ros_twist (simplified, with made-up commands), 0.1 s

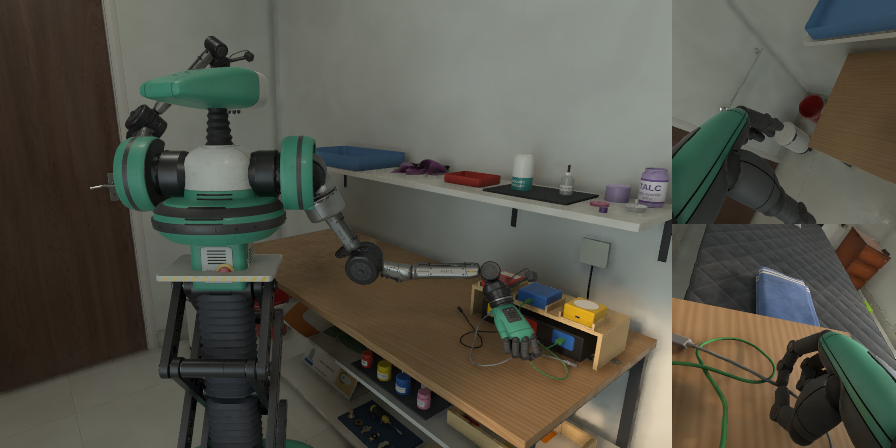R -139 -756 33, 2 -17 -99, -98 -17 1, 0, tips 19 37 107, 23 50 108, 7 43 70, -9 40 63, -21 39 56. L 484 77 625, 0 0 -100, -100 0 0, 96, tips 15 12 123, 21 -106 124, 4 -106 125, -13 -107 122, -28 -104 102. Base. Camera -1097 -319 636, 97 2 -26, 2 -100 -1

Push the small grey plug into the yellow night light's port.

right_twist: {linear: {x: -0.034, y: -0.003, z: 0.125}, angular: {x: -0.02, y: 0.00, z: -0.18}}
right_gripper: {position: 0.000}
right_thumb: {thumb_x: 0.000, thumb_y: 0.000, thumb_z: 0.000}
right_index: {index_x: 0.000, index_y: 0.000, index_z: 0.000}
right_middle: {middle_x: 0.000, middle_y: 0.000, middle_z: 0.000}
right_ring: {ring_x: 0.001, ring_y: -0.001, ring_z: -0.015}
right_little: {little_x: -0.006, little_y: -0.010, little_z: -0.008}
left_twist: {linear: {x: 0.000, y: 0.000, z: 0.000}, angular: {x: 0.00, y: 0.00, z: 0.00}}
left_gripper: {position: 0.096}
left_thumb: {thumb_x: 0.000, thumb_y: 0.000, thumb_z: 0.000}
left_index: {index_x: 0.000, index_y: 0.000, index_z: 0.000}
left_middle: {middle_x: 0.000, middle_y: 0.000, middle_z: 0.000}
left_ring: {ring_x: 0.000, ring_y: 0.000, ring_z: 0.000}
left_little: {little_x: 0.000, little_y: 0.000, little_z: 0.000}
cmd_vel: {linear: {x: 0.000, y: 0.000}, angular: {z: 0.00}}
